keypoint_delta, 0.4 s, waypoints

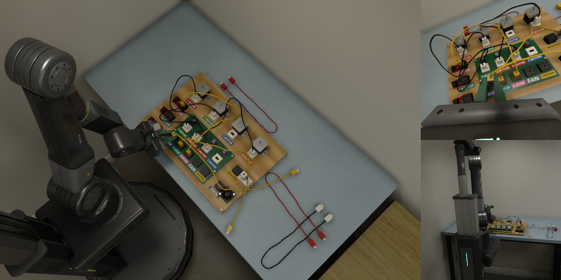R -219 1147 474, 52 76 40, 48 13 -87, 13. Base. Camera 1237, -7 93 37, 100 7 0

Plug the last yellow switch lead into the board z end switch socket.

R494521512492510491487501518 B500500500
